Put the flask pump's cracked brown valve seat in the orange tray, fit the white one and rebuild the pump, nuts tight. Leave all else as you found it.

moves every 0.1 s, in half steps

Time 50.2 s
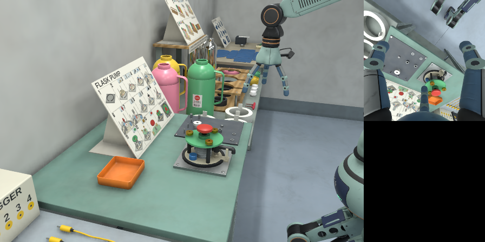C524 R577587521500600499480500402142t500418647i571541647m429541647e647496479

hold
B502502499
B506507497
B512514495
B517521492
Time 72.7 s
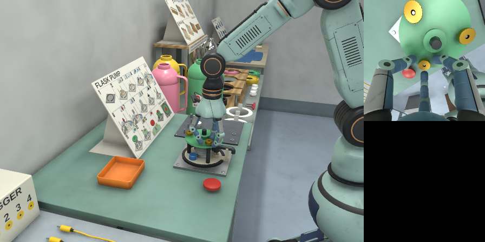C524 R523617472500600500600500507037t500473647i523513646m477513647e592502460

hold
Rt500506500i495497500m505497500
Rt500512500i490494500m510494500
Rt500509500i492496500m508496500
Rt500505498i493496497m507496497
Rt500510494i487492492m513492492
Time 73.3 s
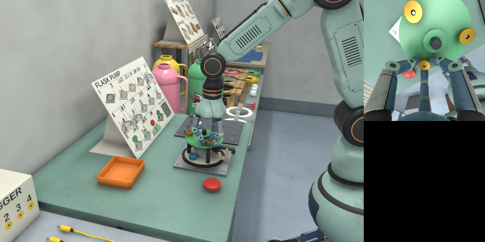C524 R523617472500600500600500507022t500481647i516510647m483510647e592502460

Rt500516490i480488486m521488486
Rt500517491i480488487
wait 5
R498496500
hold
R500498500
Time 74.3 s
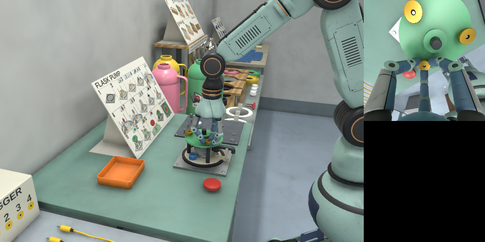C524 R523617472500600500600500507019t500482645i515509645m484509646e592502460

hold
R500498500500492502500
R500498500502452500500
R500498500502408500500
R500498500500386500500
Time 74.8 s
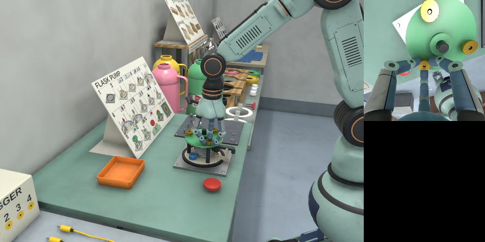C524 R523617472500600500591500541019t500482645i515509645m484509646e592502460

R502498500500380500500
R500498500502382498500
R500498500502384498500
R500498500500384500500i482487487
R500498500500382500500
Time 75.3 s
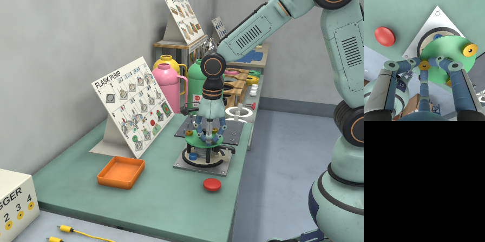C524 R523617472500600500502500600019t500482645i515509645m484509646e592502460

R500498500500382500500
R500498500500382498500
R500498500502382498500
R500498500502382500500
R500498500500384500500
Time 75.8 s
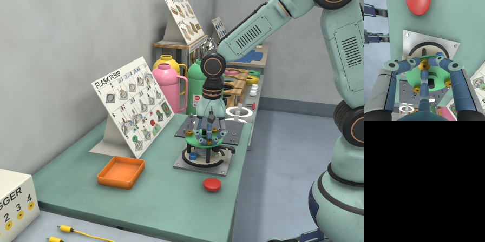C524 R523616472500600500412500547019t500482645i515508645m485509646e592502460

R500498500500382500500
R500500500502382500500
R500498500502382498500
R500498500502380498500
R500498500500382500500
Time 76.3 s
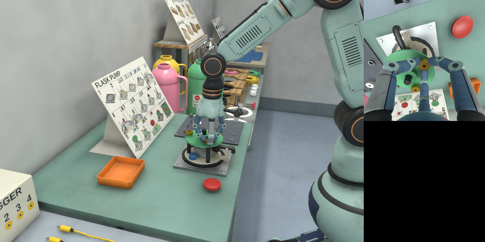C524 R523616472500600500420500440019t500482646i515508645m485509646e592502460

R500498500500384500500
R500498500502382500500t500516492i481488488m519488487
R500498500502382498500
R500498500502382498500
R500500500500382500500
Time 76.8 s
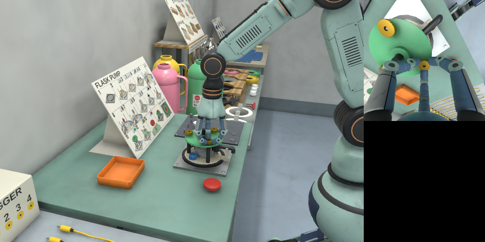C524 R523616472500600500518500402019t500482646i515508645m485508645e592502460

R500500500500384500500t500512494i486491492m515491492
R500498500502382500500t500504499i495497498m505497498
R500498500502396500500t500499500i501500500m499500500
R500496500500480500500t500498500i502501500m498501500
R500494500498570500500
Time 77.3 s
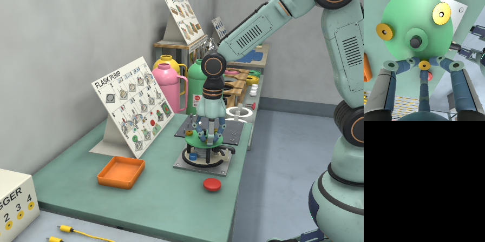C524 R523616472500600500583500444023t500480646i517510646m482509646e592502460

R500492500498610500500
R500492500500618500500
R500494500500620500500t500499500
R500498500500620500500t500498500i501501500m499501500
R500500500498618500500i502501501
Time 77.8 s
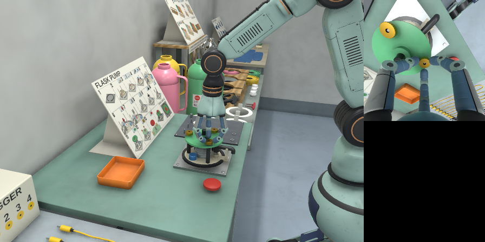C524 R523614472500600500490500400025t500479646i518510646m482510646e593501460

R500500500498620502500i502501501m498501501
R500500500500616502500t500499501i501501501
R500500500500618500500
R500500500498618500500m500501500
R500500500498616500500m500501500
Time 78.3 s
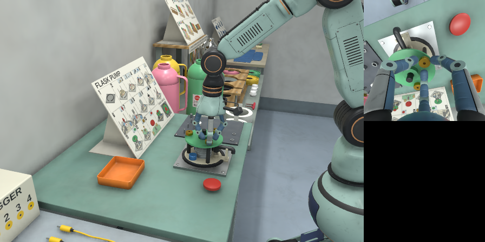C524 R523615472500600500406500465029t500477647i519511647m480511647e593501459

R500500500500618500500
R500500500500618502500
R500500500498618502500
R500500500498618502500
R500500500500618500500
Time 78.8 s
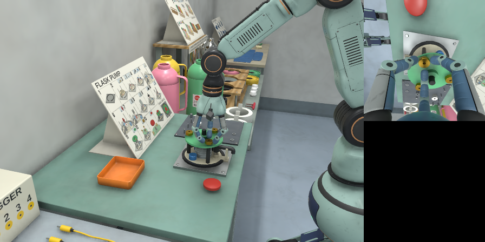C524 R523615472500600500428500569029t500477647i519511647m480512647e593501460

R500500500500618500500
R500500500498618502500
R500500500498618502500
R500502500500618500500
R500504500500618500500
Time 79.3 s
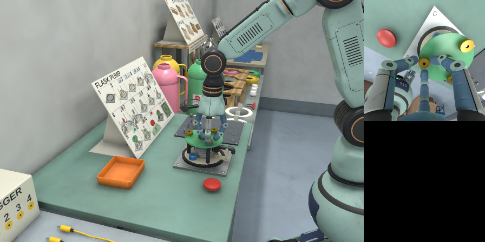C524 R523615472500600500530500596029t500477647i519511647m480512647e593502460

R500504500500620502500
R500506500498618502500t500506500i496497500m504497500
R500506500498616500500i496498500
R500506502500600500500t500506500i495498500m505497500
R500504500500520500500t500501499i498500499m501499499
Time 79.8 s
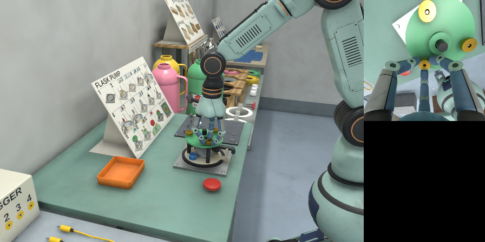C524 R523616473500600500598500520022t500482647i517509647m483510647e592502460

R502502498500430500500t500508496i491495495m510494495
R502502500502390500500t500514493i482490490m518490490
R500500500502382500500t500519490i478486486m523488486
R500498500500382498500
R500500500500382498500
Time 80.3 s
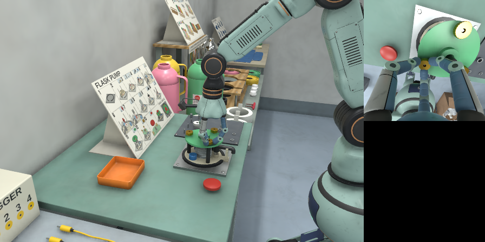C524 R523616472500600500555500583019t500483646i515510646m484508646e592502460

R500500500500380500500
R500498500502382500500
R500498500502382500500
R500500500500382498500
R500498502500382498500i480485487m523489486
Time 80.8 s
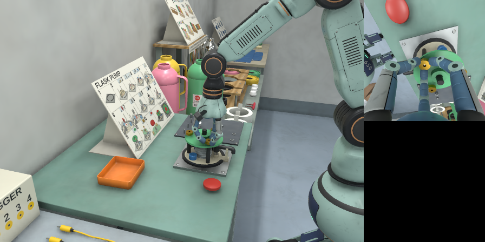C524 R523616472500600500441500580019t500483646i515510646m484508646e592502460

R498498500500380500500
R498500500500380500500
R500500500502382500500
R500498500502384500500
R500498500502382498500
